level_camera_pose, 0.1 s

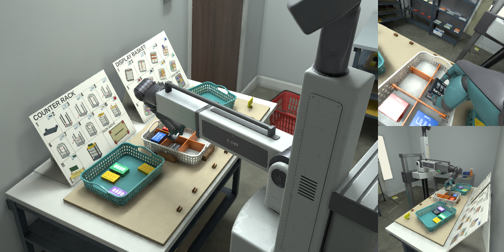R -42 1024 1475, 1 94 34, 89 15 -43, 15, tips 15 23 122, 15 72 123, 7 33 70, -8 28 64, -17 31 57. Base. Camera 1139, 1 56 83, 100 -1 0
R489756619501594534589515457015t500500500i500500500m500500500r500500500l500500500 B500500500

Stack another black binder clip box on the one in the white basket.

R490761619502594535589514456000t501516496i502484497m500500501r500500498l501500501
